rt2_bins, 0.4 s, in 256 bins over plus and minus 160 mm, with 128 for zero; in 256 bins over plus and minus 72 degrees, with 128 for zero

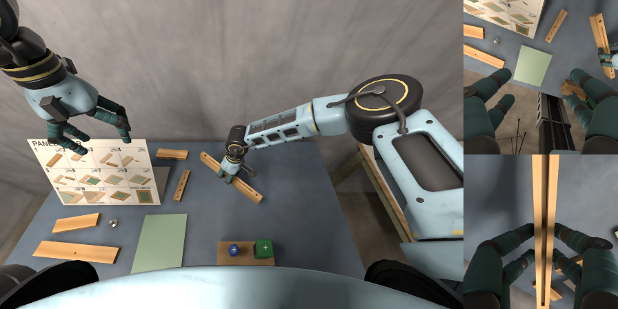R 436 8 133, 2 12 -99, -79 61 6, 13, tips 19 -11 130, 19 18 131, -19 17 131, -19 -12 130. L 357 272 451, 1 -1 -100, 35 -94 1, 68, tips 19 42 132, 19 -42 131, -19 -42 131, -19 42 131. Base. Head 0 55. Camera 126 2 721, 57 0 -82, 0 -100 0

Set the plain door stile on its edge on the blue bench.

0 127 129 78 123 130 108 255 128 127 129 128 128 128 128 128 127 128 128 129 128 128 128 128 128 128 99 128 128 128 128 128 128 128 128 128 128 128 128 128 128 128 128 128
